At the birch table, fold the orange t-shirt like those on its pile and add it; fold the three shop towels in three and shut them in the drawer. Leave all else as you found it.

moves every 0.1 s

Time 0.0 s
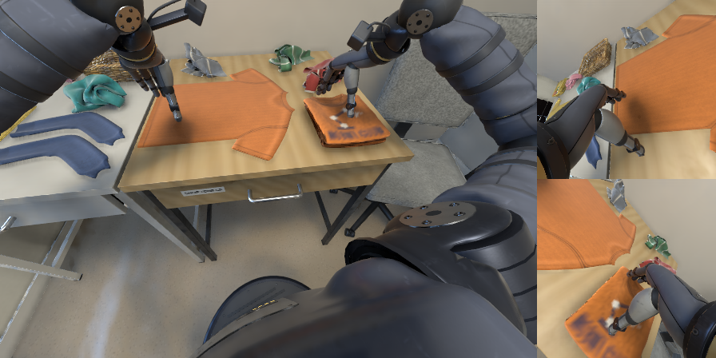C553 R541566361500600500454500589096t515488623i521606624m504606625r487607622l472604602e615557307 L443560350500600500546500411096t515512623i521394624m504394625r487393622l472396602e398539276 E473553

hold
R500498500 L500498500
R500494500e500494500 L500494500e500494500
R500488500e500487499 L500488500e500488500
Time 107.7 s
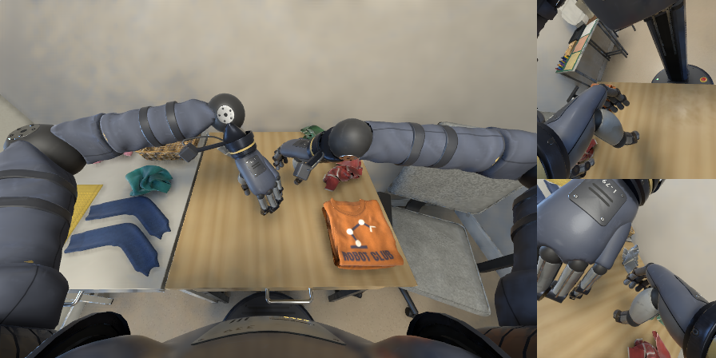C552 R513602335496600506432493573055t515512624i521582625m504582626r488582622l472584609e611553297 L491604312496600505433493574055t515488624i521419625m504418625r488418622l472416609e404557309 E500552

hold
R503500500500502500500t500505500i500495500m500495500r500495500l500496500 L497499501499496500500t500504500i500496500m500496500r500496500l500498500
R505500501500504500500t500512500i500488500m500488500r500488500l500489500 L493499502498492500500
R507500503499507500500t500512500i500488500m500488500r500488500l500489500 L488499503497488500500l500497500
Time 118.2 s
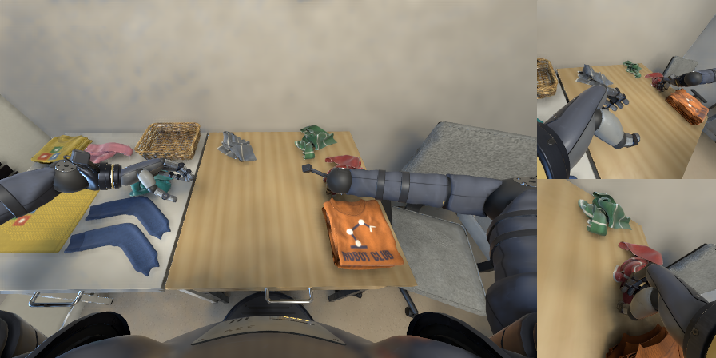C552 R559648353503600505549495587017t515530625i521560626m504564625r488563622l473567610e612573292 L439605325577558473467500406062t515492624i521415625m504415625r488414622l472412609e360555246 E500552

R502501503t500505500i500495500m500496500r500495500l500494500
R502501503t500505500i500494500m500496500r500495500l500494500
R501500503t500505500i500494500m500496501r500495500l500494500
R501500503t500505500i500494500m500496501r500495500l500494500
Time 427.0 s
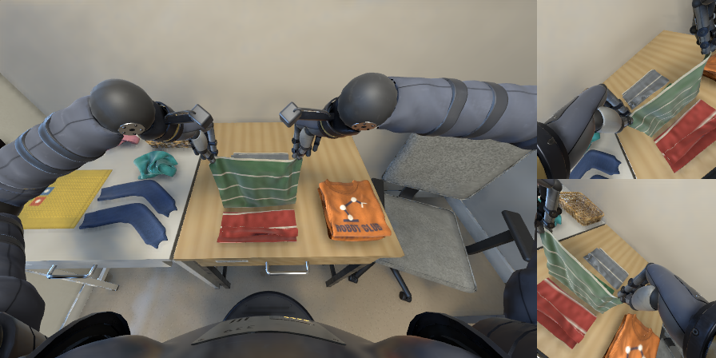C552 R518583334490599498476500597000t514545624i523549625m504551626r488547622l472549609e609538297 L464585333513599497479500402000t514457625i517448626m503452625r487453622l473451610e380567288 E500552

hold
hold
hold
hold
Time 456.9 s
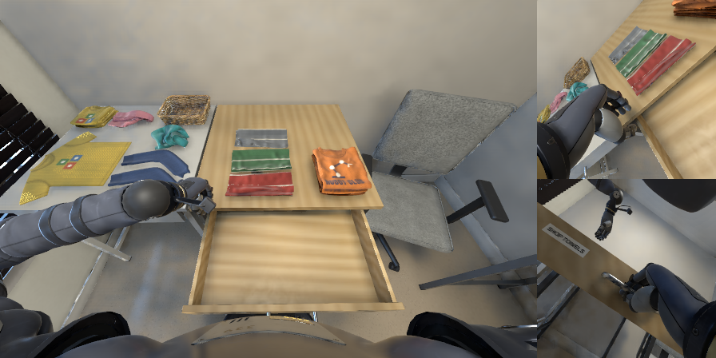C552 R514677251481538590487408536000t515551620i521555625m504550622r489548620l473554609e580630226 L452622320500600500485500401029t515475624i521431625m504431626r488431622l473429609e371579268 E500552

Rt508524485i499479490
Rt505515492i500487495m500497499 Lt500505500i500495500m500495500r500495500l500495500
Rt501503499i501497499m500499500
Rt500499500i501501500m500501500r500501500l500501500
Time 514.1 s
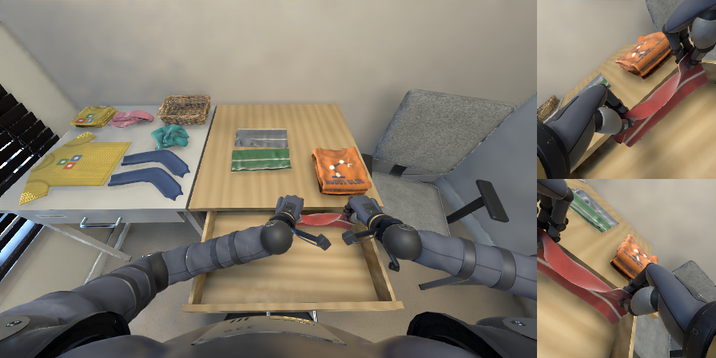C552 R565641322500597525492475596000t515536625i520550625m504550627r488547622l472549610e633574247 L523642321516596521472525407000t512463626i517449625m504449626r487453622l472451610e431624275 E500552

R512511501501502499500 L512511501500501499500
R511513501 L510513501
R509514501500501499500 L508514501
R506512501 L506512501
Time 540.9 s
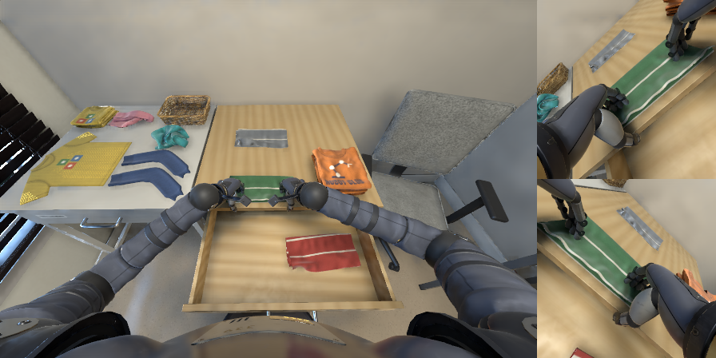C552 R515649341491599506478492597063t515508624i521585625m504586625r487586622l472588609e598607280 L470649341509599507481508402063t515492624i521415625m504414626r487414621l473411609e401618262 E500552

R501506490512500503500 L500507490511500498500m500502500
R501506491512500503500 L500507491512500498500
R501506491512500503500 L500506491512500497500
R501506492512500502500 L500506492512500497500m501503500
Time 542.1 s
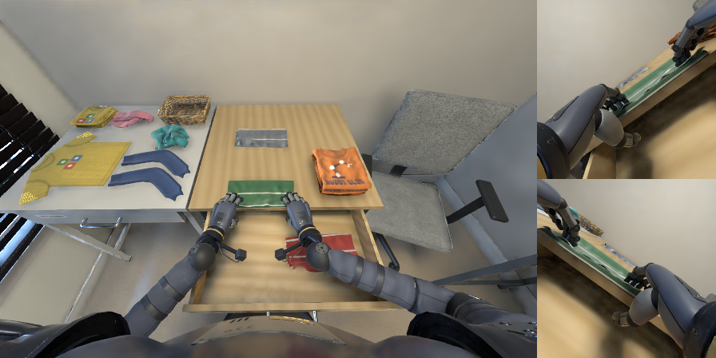C552 R515654333479578559483438576062t515508624i521585625m504585625r487586622l472588609e601619250 L471654333520578560485563424062t515492624i521415625m504415625r487414621l473411609e410626221 E500552

R500504494513500503500 L501505494513500497500
R500504494512500503500 L501505494512500497500
R500504494512500503500 L501506493511500498500
R500503495510500502500 L501506494510499499500
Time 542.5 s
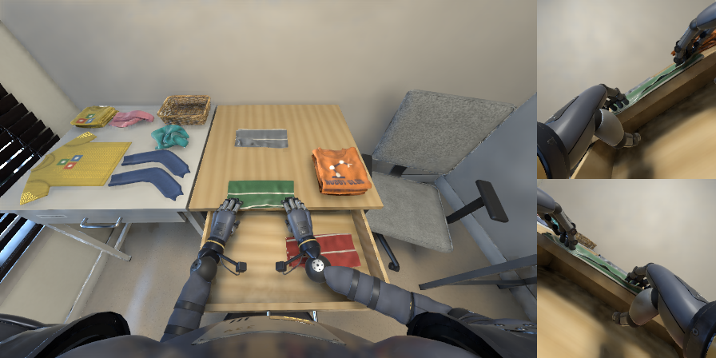C552 R515655331476564573486423563062t515508624i521585625m504585625r487586622l472588609e599621244 L471656331523565573488576436063t515492624i521415625m504414625r487414621l473411609e448628204 E500552

R499502497507500502500 L500503497508499499500
R499501499504500501500 L499502500504500499500
R498500500500500500500 L499500500500500499500
Lm500502501
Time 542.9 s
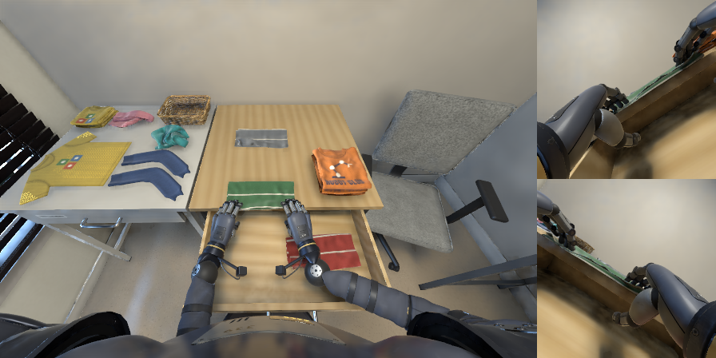C552 R515656330476561575487421560062t515508624i521585625m504585625r487586622l472588609e598622244 L471657330523561576488579440064t515492624i521414625m504413625r487414621l473411609e457626204 E500552

hold
hold
L501501500m500502500
R500498501 L501499500i500501500
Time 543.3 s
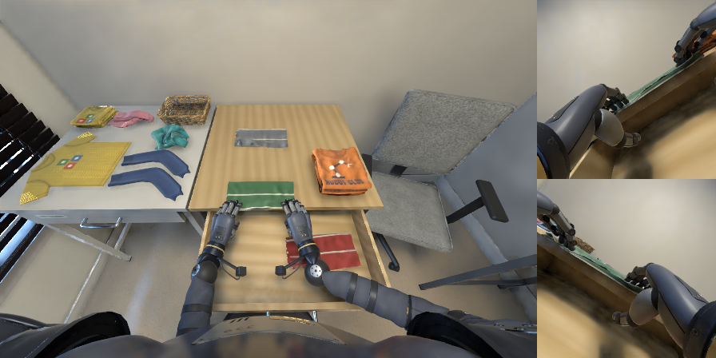C552 R515656330475561575487421560062t515508624i521585625m504585625r487586622l472588609e598622244 L471657330523561576488579440063t515492624i521414625m504414626r487414621l473411609e456626204 E500552

R501496501 L501495500
R501494501500500499500 L501493500499500500500e486501497
R500493501 L500491502m500500499e479502498
R500493502499500499500 L500491503498500500500m500499500e476503501
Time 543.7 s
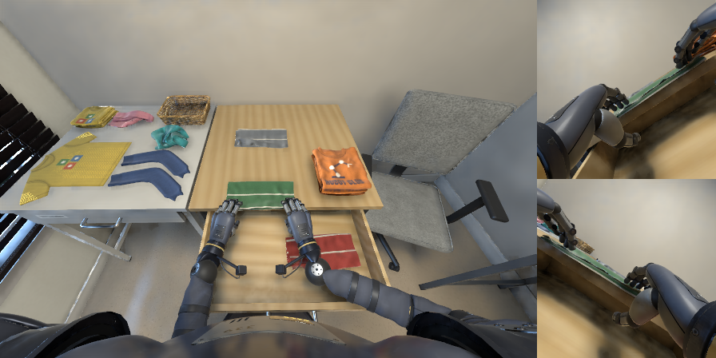C552 R515653331476562575486421560062t515508624i521585625m504585625r487586622l472588609e599621244 L471654330523562576488579439062t515492624i521415625m504416625r487414621l473411609e451627203 E500552

R500494505498500499500 L501493505497500501500m500499500e471504504
R500496506497500500500 L501495505497499501500e473504506
R500498503 Le485502503
L500499500500500500500
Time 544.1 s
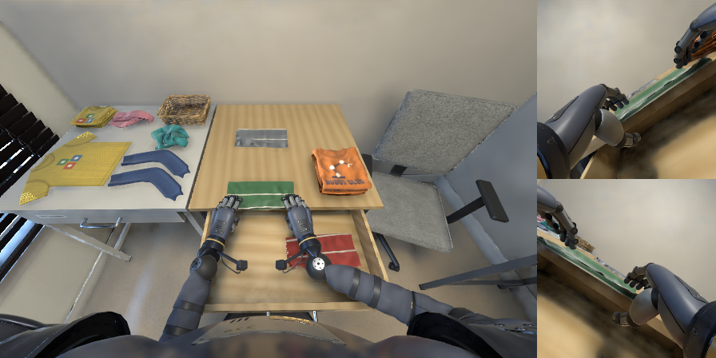C552 R515651332476564573486423563062t515508624i521585625m504585625r487586622l472588609e599621245 L471652332521565573488576436062t515492624i521415625m504415625r487414621l473411609e441628205 E500552

hold
R500500500
hold
L501501501499501500500
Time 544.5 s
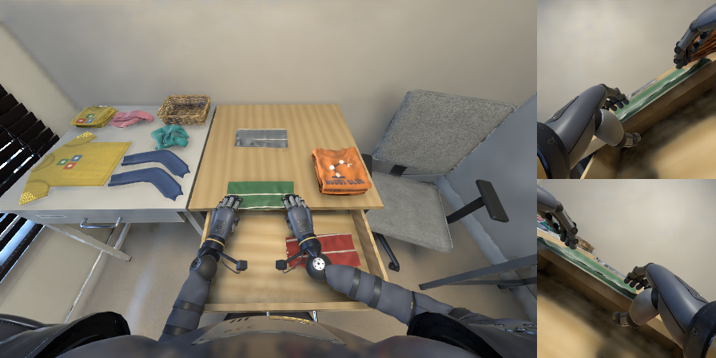C552 R515651332476564573486423563062t515508624i521585625m504585625r487586622l472588609e599621245 L471652332521565573488576437062t515492624i521415625m504415625r487414621l473411609e441628205 E500552

L503502501498501500500
L503503502497501500500
L502504501497500501500e469500512
L500502501e464498514
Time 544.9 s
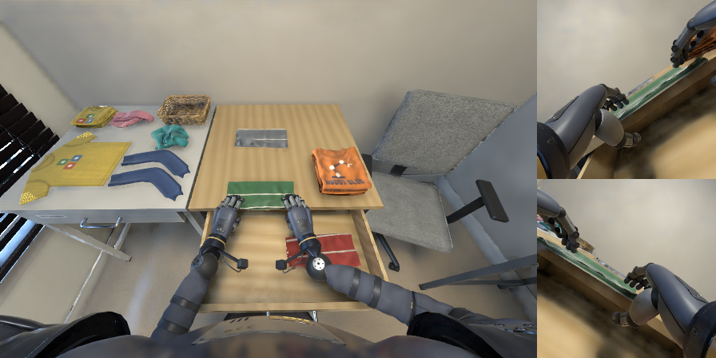C552 R515651332476564573486423563062t515508624i521585625m504585625r487586622l472588609e599621245 L472653332522568570486574434062t515492624i521415625m504415625r487414621l473411609e430629209 E500552

L498499500501500500500e461496516
L497497499503500500500e463495515
L497496498503499499500e471495512
L498496498503500499500e482496508
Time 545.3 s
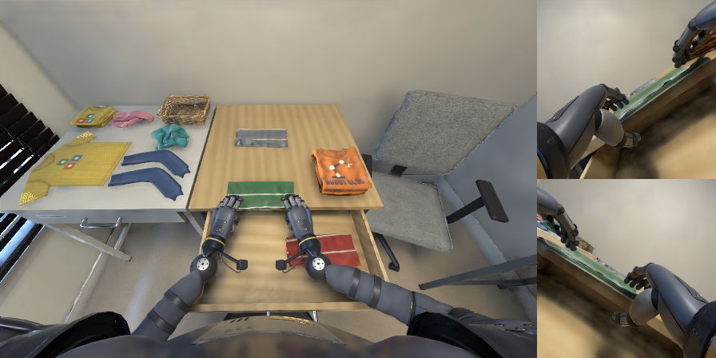C552 R515652332476564573486423563062t515508624i521585625m504585625r487586622l472588609e599621245 L471652332521565573487576436062t515492624i521415625m504415625r487414621l473411609e415627215 E500552

L499498499e492498504
Le498499501
hold
hold
hold
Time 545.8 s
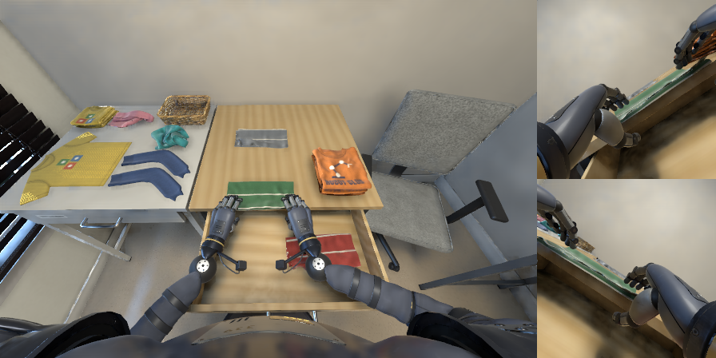C552 R515652332476564573486423563062t515508624i521585625m504585625r487586622l472588609e599621245 L471652332522564574487577437062t515492624i521415625m504415625r487414621l473411609e413626216 E500552

Le490498508
Le476495519
Le471492525
L500500500e472490527
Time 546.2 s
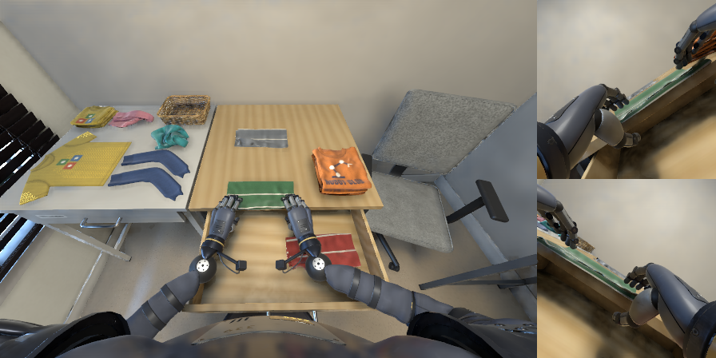C552 R515651332476564573486423563062t515508624i521585625m504585625r487586622l472588609e599621245 L471651332522564574487577437062t515492624i521415625m504415625r487414621l473411609e404624223 E500552

Le474489529
Le477488530
Le480488530
Le483487530
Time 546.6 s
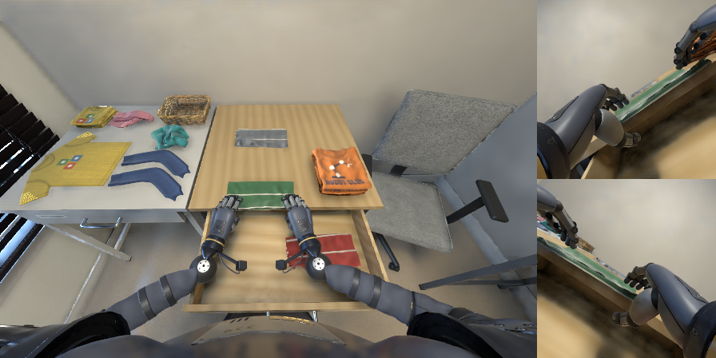C552 R515651332476564573486423563062t515508624i521585625m504585625r487586622l472588609e599621245 L471651332522564574487577437062t515492624i521415625m504415625r487414621l473411609e394619236 E500552

Le485487530
Le489488526
L500500500
hold
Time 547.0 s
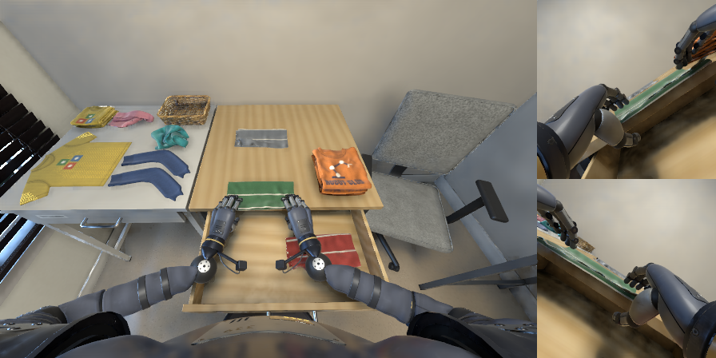C552 R515652332476564573486423563062t515508624i521585625m504585625r487586622l472588609e599621245 L471652332522564574487577437062t515492624i521415625m504415625r487414621l473411609e389614245 E500552

hold
hold
hold
R500501503t500496500i500504500m500505500r500504500l500504499 L500501504t500504500i500495500m500496500r500496500l500497499
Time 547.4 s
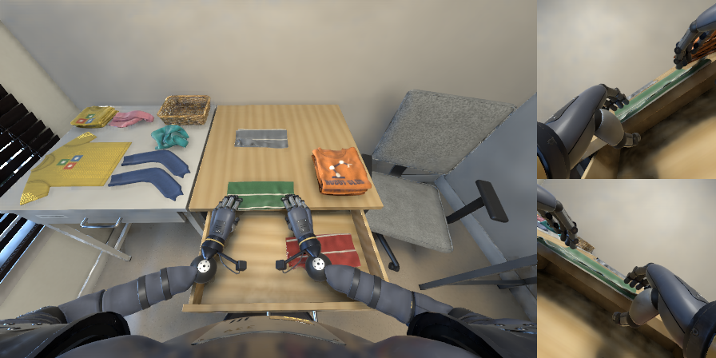C552 R515652333476564573486423563062t515508624i521585625m504585625r487587622l472588609e599621245 L471652332522564573487577437062t515492624i521415625m504415625r487414621l473411609e389614245 E500552

R500502506 L500502507
R500503508 L499503509
R500504508 L499504508500499499500i500499500e502501507
R500504508 L500504507
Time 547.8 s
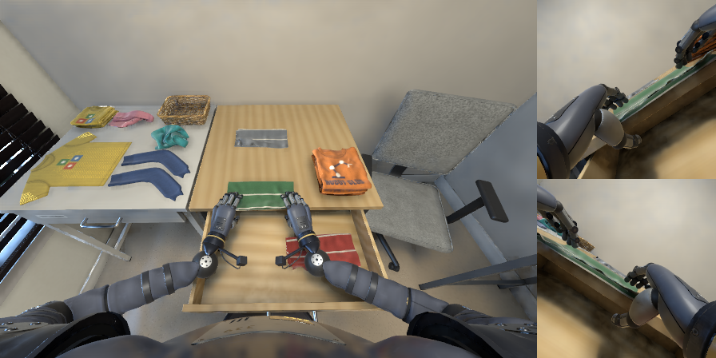C552 R515653336476564573486423563070t515504624i521589625m504590625r487590622l472592608e598621246 L471653336522564574488577437070t515496624i521410625m504411625r487410621l473409608e390615248 E500552

R500505507 L500505506500500500500
R500506504 L500506504
R500507501 L500507502
R500505500
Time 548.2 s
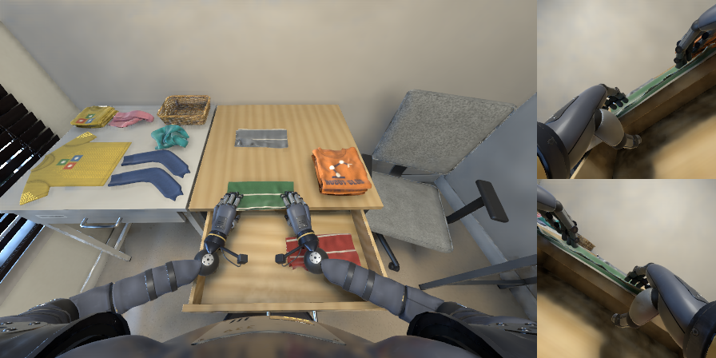C552 R515656338476564573486423563070t515504624i521589625m504590625r487590622l472592608e597622247 L471656337522564574488577437070t515496624i521410625m504411625r487410621l473409608e392616249 E500552

L500501500
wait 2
L500501500
R500501500 L500502500
hold
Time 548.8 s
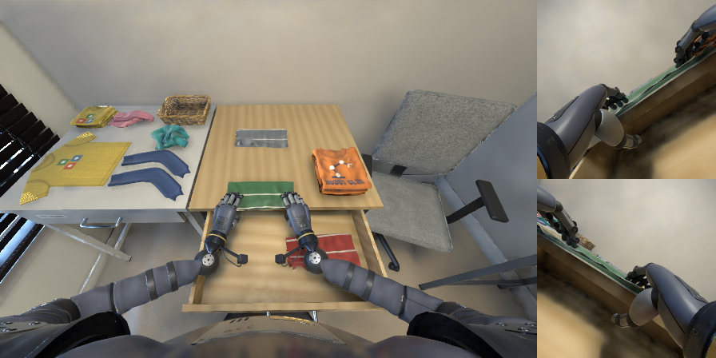C552 R515656338476564573486423563070t515504624i521589625m504590625r487590622l472592608e597622247 L471657337522564574488577437070t515496624i521410625m504411625r487410621l473409608e392616249 E500552

R500501500 L500501500
R500501499 L500501498
R500501496 L500502496
R500501494 L500501494
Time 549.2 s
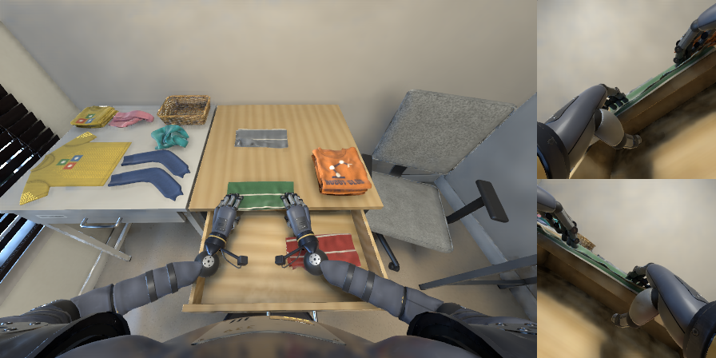C552 R515657336476564573486423563070t515504624i521589625m504590625r487590622l472592608e597622247 L471657336522564574488577437071t515496624i521410625m504410625r487410621l473409608e392616248 E500552

R500501493 L500501493
R500501493 L500501494
R500501494 L500502494
R500501494 L500502494
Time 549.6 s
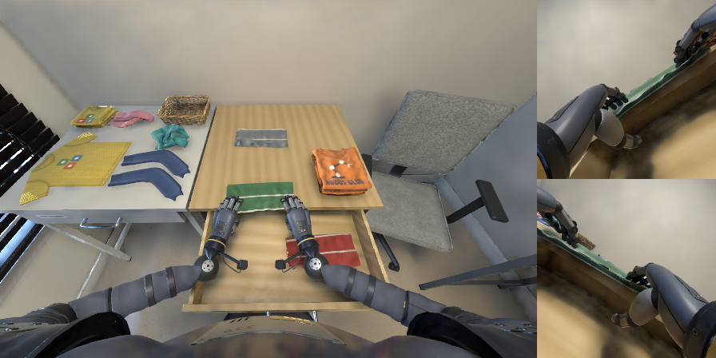C552 R515657334476564573486423563070t515504624i521589625m504590625r487590622l472592608e597622245 L471658333522564574488577437072t515496624i521410625m504409625r487410621l473409608e391616247 E500552

R500501494 L500502494
R500501494 L500502493i500501500
R500501494 L501502493
R500501494 L501502494i500502500m500503500
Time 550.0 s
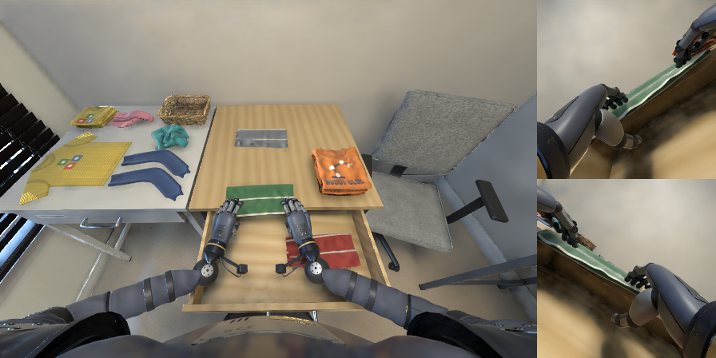C552 R515658331476564573486423562071t515504624i521590625m504591625r487591622l472592608e598622244 L471658331522564574488577437073t515496624i521409625m504408625r487409621l473409608e391616245 E500552

R500501494i500500501m500499501 L501502494m500504500
R500501495 L500502495i500503500
L500502497m500505499
Ri499499500m500497500r500499500 Li500503500r501501500
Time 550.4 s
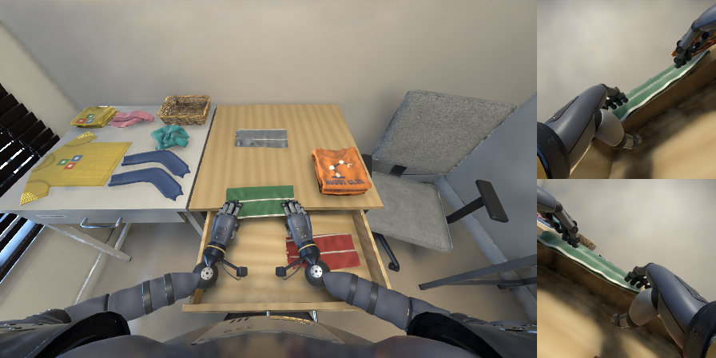C552 R515658330476564573486423562072t515504624i521591626m504591626r487591621l472592608e598622243 L471658329522563574488577438072t515496624i521410625m504409625r488409621l473409608e391616245 E500552

Li500503500
Lm500505500
Ri500498500m500497500 Lr500501500
Rm500496500
Li500503500m500506500
R500501500r500498500
R500502500m501496499 Li500503501m500506501
Rr500499500 Lr499501501
hold
R500502499 Lr499500500
R500502497 Lr500500499
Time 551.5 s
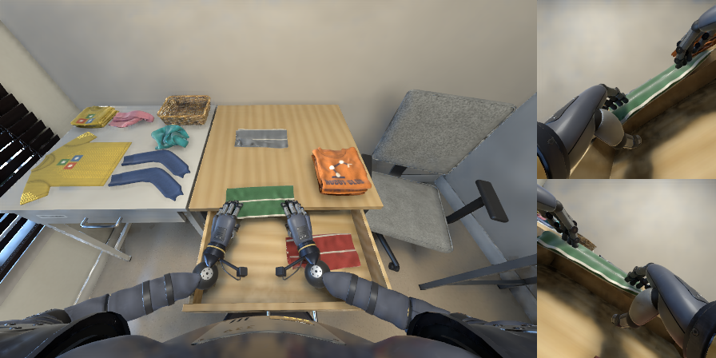C552 R515658329476564573486423562071t515504624i521590626m504590625r487590621l472592608e598622243 L471658329522563574488577438071t515496624i521410626m504410626r487410622l473409608e391616245 E500552

R500503496m500496500
R500503495
R500502496 Lm501506499
hold
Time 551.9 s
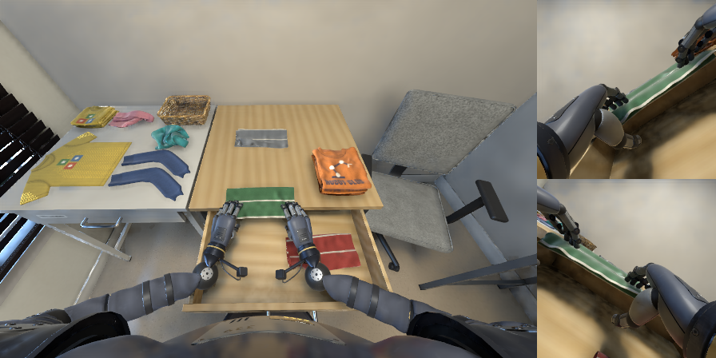C552 R515658328476564574486423562072t515504624i521590625m504591625r487591621l472592608e598622242 L471658329522563574488577438071t515496624i521410626m504410626r487410621l473409608e391616245 E500552

Ri501497499
Rr500499501
Ri501497500m499495500 Li499503500m500506500
hold
Ri500498501
Lm500506500
Rt500503500i499496500m500496500r500499500l500499501 Lt500498500m500505500r500503500l500502501
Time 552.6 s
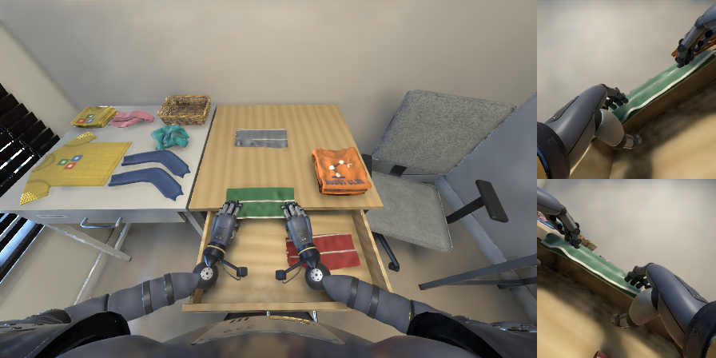C552 R515658328476563574486423562071t515504624i522589625m504590625r487591622l472592608e598622242 L471658329522563574488577438071t515496624i521411626m504410625r487410621l473409608e391616245 E500552

R501500500t500505500m500498500r500493499l500494501 L500500500t500496500i500501500m500502500r500505500l500505501
R501496501t500502500i500498500m500499500r500498499l500495501 L500496500t500499500i501500500m500501500r500502500l500503501
R500494502500500500500i500498500m500497500r500498500l500496500 L500494501t500496500i500501500m500501500r500504500l500503500
R500493504501500500500l500502500 L500494503501500500500t500489500i500505500m500503500
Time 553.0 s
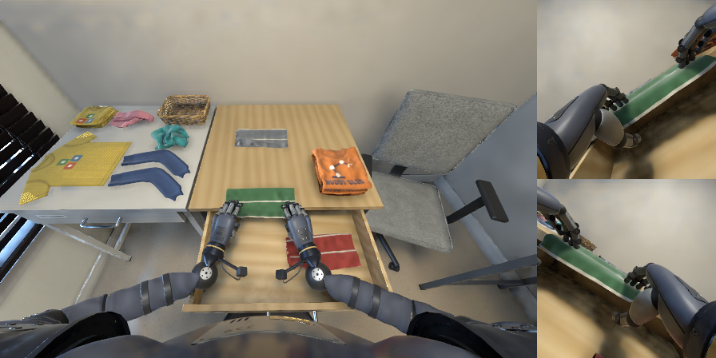C552 R515656327476564573486423562066t515507624i521587625m504589625r487588621l472586609e599621241 L471656329522564574488577437067t515493624i521411626m504411625r487413621l473413610e390615244 E500552

R500494506502500501500 L500496505t500499500i500499500m500501500r500500501l500499500
R500496509 L500498507502500500500t500503500i500501500m500502500l500498500
R500498510501500500500 L501499508r500498500l500498500
R500499510501500500500 L501499507501500500500
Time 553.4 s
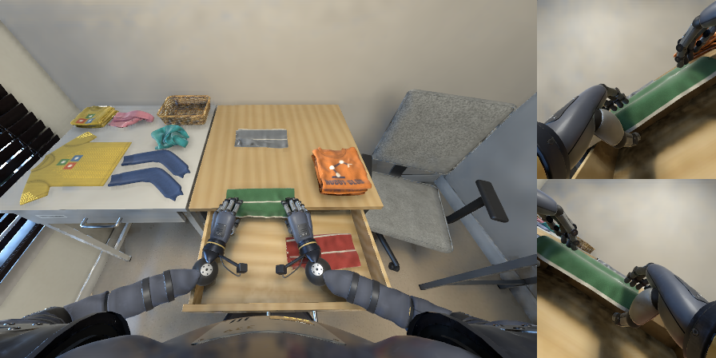C552 R515654331476562575486422561065t515507624i521586625m504587625r487587622l472589609e598622243 L471655332522562575488578439064t515492624i521413626m504413625r487414622l473412609e391616245 E500552

R500499509502500500500 L501499507501500500500
R499498509 L500500507502500500500
R500498509502500501500 L500500507503500499500
R500499509503500501500 L500500507503500499500
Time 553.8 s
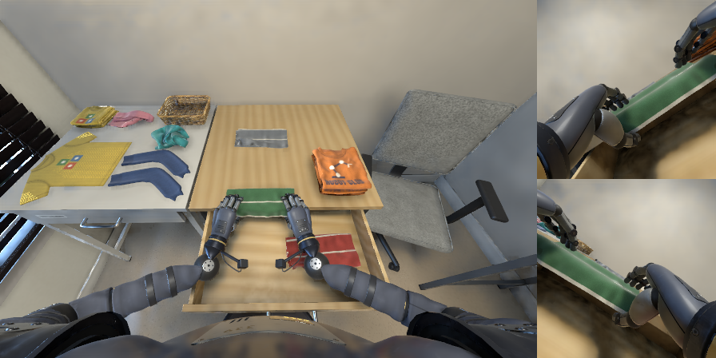C552 R515654335475560576487420558065t515507624i521586625m504587625r487587622l472589609e597622245 L471655335522560577488580441064t515493624i521413626m504414625r487413621l473411609e392616247 E500552

R500500506 L499501505
R500500503
hold
hold
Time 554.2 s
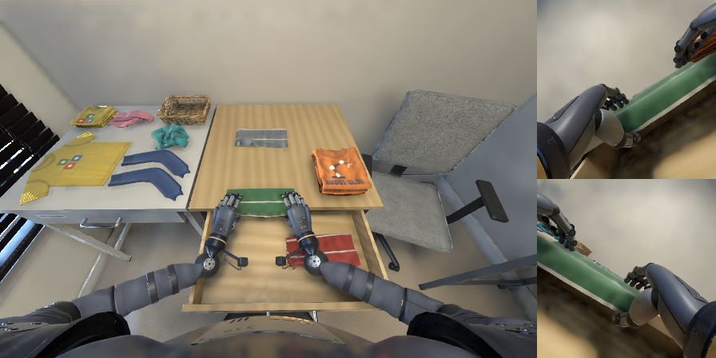C552 R515654337475558577487419557065t515507624i521586625m504587625r487587622l472589609e596622246 L471655336522559578489581442064t515493624i521413626m504414625r487413621l473411609e393617248 E500552

R501502497501501500500t500499500i500501500m500501500r500501500l500501500 L500502497t500502500i500499500m500498500r500498500l500498499
R501505495t500491500i500509500m500509500r500509500l500508497 L500503495501501500500t500510500i500491500m500490500r500490500l500492497
R500506494 L500504494t500509500
R500505494501500501500 L499504495
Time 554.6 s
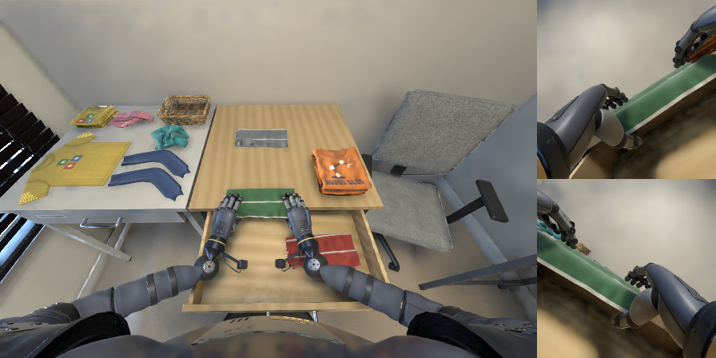C552 R515655335476558578487418556079t515500624i521594625m504594625r487594622l472595607e596623245 L471656335523558578488581443079t515500625i521406626m504406625r487405622l473406607e392617247 E500552

R500506494i500502500 L500504495501500499500
R500506495 L500503495
R500503497
L500500499
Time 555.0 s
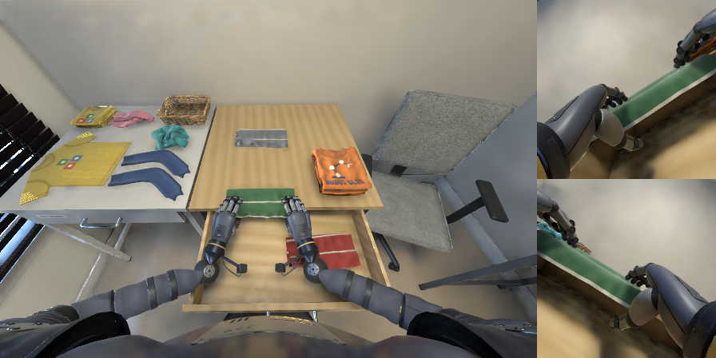C552 R515657333475557579488418556083t515498624i521596625m504596625r487596622l472597606e596623244 L471657333524557579489582444083t515502624i521405626m504404625r487403621l472403606e392617246 E500552

hold
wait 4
R500501500 L500501500
R500504500 L500504500
R500504500 L500507500
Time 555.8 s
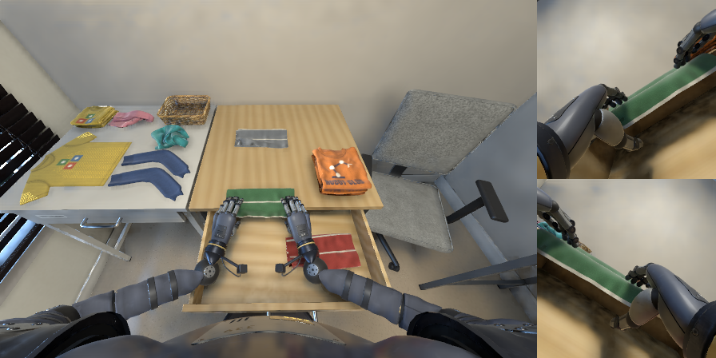C552 R515658333475557578488418556083t515497624i521596625m504596625r487596622l472597606e596623245 L471658333524557579489582444083t515502624i521405626m504404625r487403621l472403606e393617246 E500552

L500506500
R500501500
hold
R500501500 L500501500m500501500
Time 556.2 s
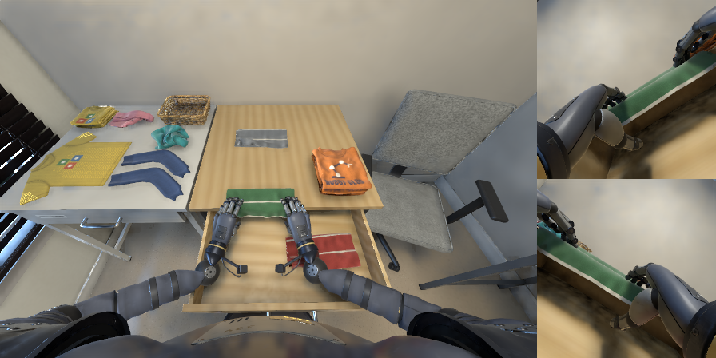C552 R515659333475557579488418556083t515497624i521596625m504596625r487596622l472597606e595623245 L471659333524557579489582444083t515502624i521404626m504403625r487403621l472403606e393618246 E500552

R500502502 L500502502
R500502503 L500502504
R500501504 L500502505
R500501505 L500502505m500502500
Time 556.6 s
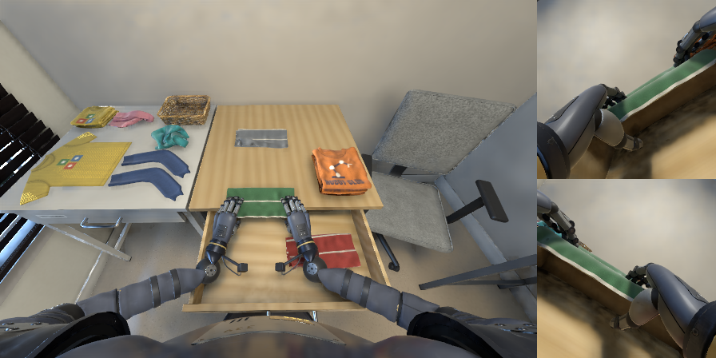C552 R515659335475557579488418556083t515497624i521596625m504596625r487596622l472597606e595623246 L471660334524557579489582444084t515502624i521403625m504403625r487403621l472403606e394618247 E500552

R500501505 L500502504
R500501504 L499503504
R500502504 L499503505
R500502504 L500503505i500502500m499503501
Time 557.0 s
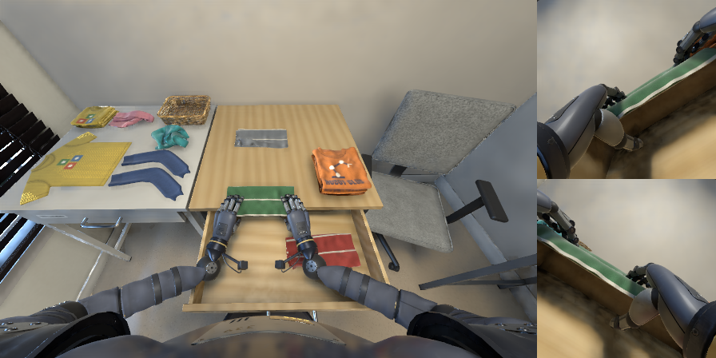C552 R515660337475557579488418555084t515497624i521596625m504597625r487597622l472597606e594624247 L471660336524556579489583445085t515502624i521403625m504402625r487403621l472403606e394618248 E500552

R500501503 Lm499504501
Lr501501500
Li500503500
R500501501 Lm500505500
hold
Rm501498501r500499499 Li500503501r500501501
Lm500505501
Rt500502500i500498500l500499500 Lt500499500i500505501m500504501r500502501l500501500
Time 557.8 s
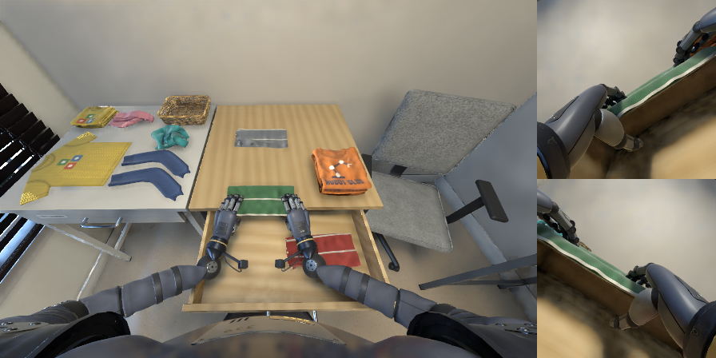C552 R515660337475556579488418555084t515497624i521596625m504597626r488597621l472597606e594624247 L471660337524556579489583445084t515502624i521404625m504403625r488403622l472403606e395618249 E500552

R499498502t500510500i500490500m500490500r500491501l500492503 L499499501498499501500t500490500i500512500m500502500r500510500l500508503
R498493503499499499500t500513500i500487500m500488500r500486501l500491503 L500494503t500488500i500513500m500501500r500511500l500509503
R498490503t500513500i500487500m500489500r500487501l500489502 L500491503t500488500i500513500m500499500r500510499l500511502
R500490501t500512500i500488500m500488500r500488500 L499490501498500500500t500489500i500498500r500511500
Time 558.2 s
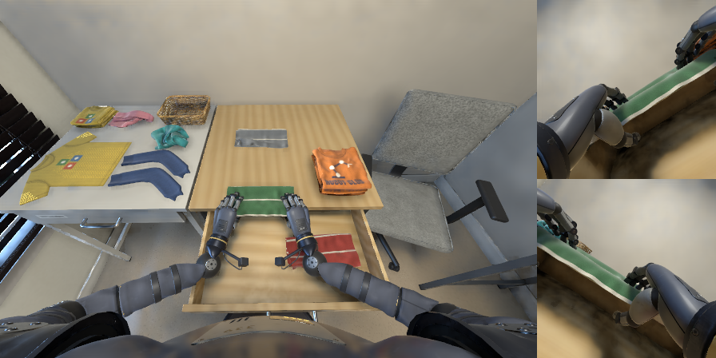C552 R515656338475557578487418556057t515511624i521583625m504585626r488583622l472585609e595623247 L471657337523558578489582443065t515490624i521415625m504404625r488415622l473415609e394618248 E500552

R500492499t500502500i500498500m500499499r500495500l500495500 L499492499t500499500i500502500m500503500r500502500l500500499
R500494499t500508499i500496500m500498499r500495500l500495500 L499494498t500494500i500505500m500506500l500498500
R500495499t500498500i500499500m500499500r500497500l500495500 L500495499t500498500i500511500m500508500r500505500l500505500
R501496499t500506500i500495500m500496500r500496500l500495500 L500497499t500497500i500505500m500512500r500505500l500506500
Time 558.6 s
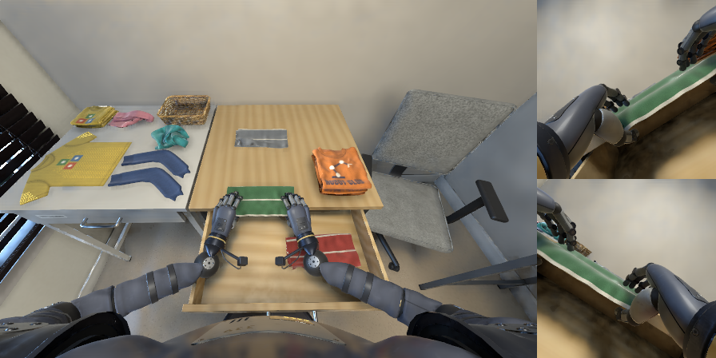C552 R515654337475557578487418556048t515516624i521578625m504581625r488577622l472578609e596623246 L471654337523559578489581442054t515484624i521421625m504411625r488420622l473418609e392617247 E500552

R501497499t500500501i500498500r500499500l500499500 L500497499t500498500i500505500m500512500r500505500
R501497499t500503500m500499500r500497500l500498500 L499497499t500501500i500501500m500508500
R500497499t501510499i500495500m500497500r500497500l500497500 L499497499t500492499i500505500m500499500r500502500l500501500
R500497499t501518497i500491499m500495500r500497500 L499497499t500499500i500501500m500504500
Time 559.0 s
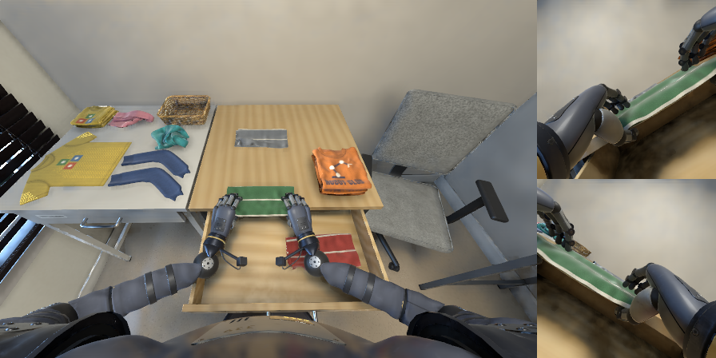C552 R515653337475558578487418556042t515519624i521573625m504577625r488573622l472575609e596622246 L471653336523559578489581442045t515481624i521425625m504419625r488423622l472421609e392616247 E500552

R501496499t500499500i500501500m500498500r500503500l500503500 L499497498t500495500i500503500m500503500r500505500l500505500
R501495499 L500496498t501488498i500507499m500507499r500505500l500505500
R500496500t499495500 L500497499t500501500i500499500m500502500r500499500l500499500
R500498500 L500497501t499505500
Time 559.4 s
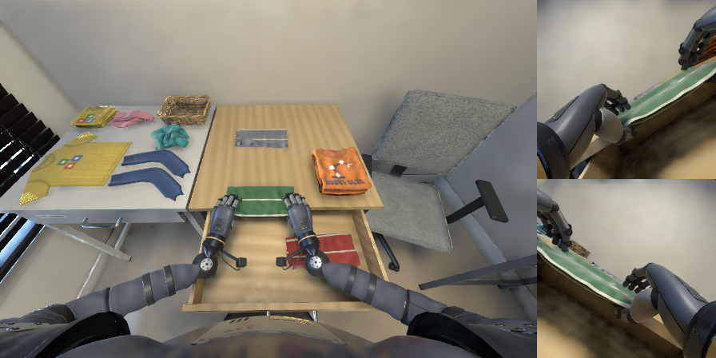C552 R515651336475557578487418556044t515517624i521576625m504576625r488577622l472579609e597622246 L470652335523559578489581442038t516478624i521427625m504424625r488425622l472423609e391616247 E500552

Rt499500500 L500498501t499508501
Lt499505500
Rt500501500 Lt500501500
Lt500499500
Rt500501500r500499500 Li500501500m500501500r500501500l500502500
R500499499t500505500i500495500m500495500r500495500l500495500 L500499499501500500500t500494500i500505500m500505500r500505500l500506500
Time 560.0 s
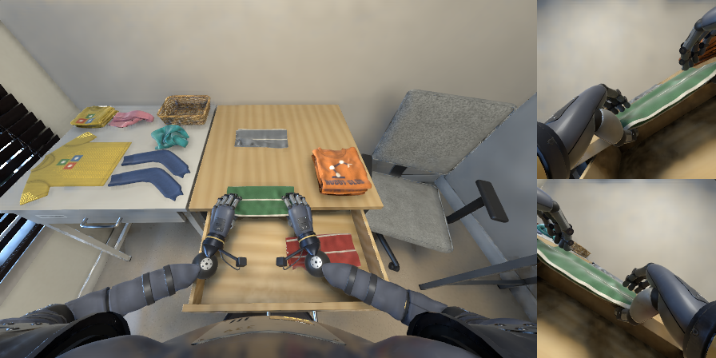C552 R515651336475557578487418556044t515517624i521576625m504576625r488576622l472579609e597622245 L470651336523558578489581443044t515483624i521425625m504425625r488424622l472423609e391616246 E500552

R500497497 L501496498502500500500m500505500
R500496497t500505500i500495500r500494500l501495500 L501496497t500495500i500505500m500505500r500506500l500506500
R500496497t500504500i500495500m500496500r500494500l501495500 L500496497t500495500i500505500m500505500r500506500l500505500
R500496497t500504500i500496500m500496500r500494500l500495500 L500497497t500496500i500505500m500505500r500506500l500505500
